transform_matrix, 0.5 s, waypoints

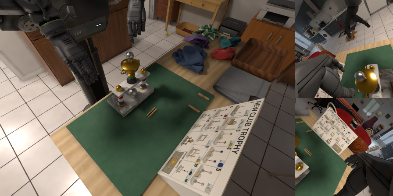R 402 -198 354, -7 -2 -100, 100 4 -7, 81, tips 13 -13 102, 18 92 103, 3 92 104, -11 92 101, -23 89 85. L 404 27 383, 0 0 -100, -64 77 0, 30, tips 13 -10 104, 13 -69 105, 5 -36 62, -9 -34 56, -18 -33 50. Base. Camera 777 -321 657, -39 47 -79, 74 67 3
right matrix: -0.045 0.996 -0.073 0.402 0.999 0.044 -0.015 -0.198 -0.012 -0.073 -0.997 0.354; gripper: 0.081; thumb: 0.013 -0.013 0.102; index: 0.018 0.092 0.103; middle: 0.003 0.092 0.104; ring: -0.011 0.092 0.101; little: -0.023 0.089 0.085
left matrix: -0.769 -0.639 0.001 0.404 -0.639 0.769 -0.005 0.027 0.002 -0.004 -1.000 0.383; gripper: 0.030; thumb: 0.013 -0.010 0.104; index: 0.013 -0.069 0.105; middle: 0.005 -0.036 0.062; ring: -0.009 -0.034 0.056; little: -0.018 -0.033 0.050
base: 0.000 0.000 0.000

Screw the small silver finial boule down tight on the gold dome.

right matrix: -0.044 0.996 -0.073 0.403 0.999 0.043 -0.017 -0.197 -0.014 -0.074 -0.997 0.355; thumb: 0.013 -0.014 0.101; index: 0.018 0.092 0.102; little: -0.024 0.090 0.084
left matrix: -0.771 -0.637 -0.003 0.404 -0.637 0.771 -0.004 0.063 0.005 -0.001 -1.000 0.414; middle: 0.005 -0.036 0.061; little: -0.018 -0.033 0.049
